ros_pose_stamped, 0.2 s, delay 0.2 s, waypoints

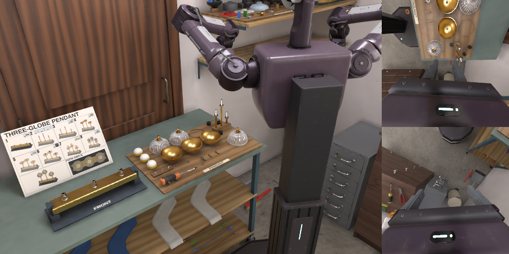R 425 -371 364, -7 -3 -100, 48 88 -6, 110. L 490 174 332, -1 0 -100, 91 41 -1, 36. Base. Camera -986 472 933, 87 -7 -49, -10 -99 -4
right_pose: {position: {x: 0.4249, y: -0.3705, z: 0.3639}, orientation: {x: -0.247, y: -0.968, z: 0.024, w: 0.029}}
right_gripper: {position: 0.1100}
left_pose: {position: {x: 0.4898, y: 0.1735, z: 0.3317}, orientation: {x: -0.545, y: -0.838, z: 0.002, w: 0.004}}
left_gripper: {position: 0.0359}
base: {forward: 0.0000, left: 0.0000, turn_left: 0.000}

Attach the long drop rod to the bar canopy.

right_pose: {position: {x: 0.4244, y: -0.3704, z: 0.3641}, orientation: {x: -0.247, y: -0.968, z: 0.023, w: 0.029}}
left_pose: {position: {x: 0.5740, y: 0.1577, z: 0.2470}, orientation: {x: -0.899, y: -0.438, z: 0.000, w: 0.001}}
base: {forward: 0.0003, left: 0.0006, turn_left: 0.000}
